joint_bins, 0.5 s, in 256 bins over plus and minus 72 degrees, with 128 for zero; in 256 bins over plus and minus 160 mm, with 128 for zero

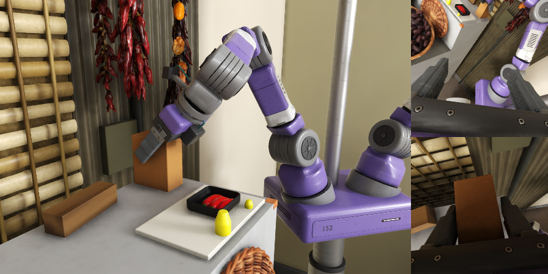R joints 67 9 38 87 115 -94 113, 231 -592 74, -50 -50 -71, -71 71 0, 65. L joints 14 17 29 77 38 94 114, 388 39 227, -25 -87 -42, -93 11 34, 94. Torso joints 400. Camera 871 -633 266, -94 22 -25, 22 97 0

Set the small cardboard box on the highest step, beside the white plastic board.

128 128 128 128 128 128 128 160 128 128 128 128 128 128 128 255 128
